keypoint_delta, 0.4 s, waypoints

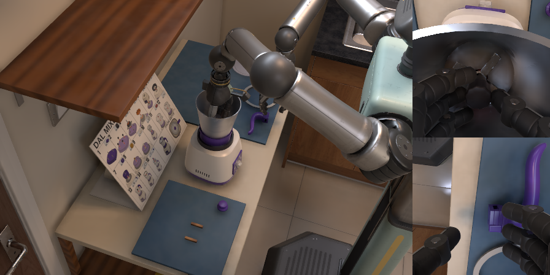R 311 1199 1255, 0 100 1, -99 0 13, 41, tips 0 -30 145, 23 29 147, 0 29 147, -23 29 146. L 82 1041 1043, 0 100 1, -41 0 -91, 22, tips 0 18 144, 23 -14 145, 0 -22 147, -23 -14 145. Base. Camera 1291, 3 74 67, 100 -5 0

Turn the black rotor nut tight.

R500500500505501499496500500t500499500i500500500m500500500r500500500 L499501502491500531509500467t500493498i500502500m500510497r500500500 B500500500
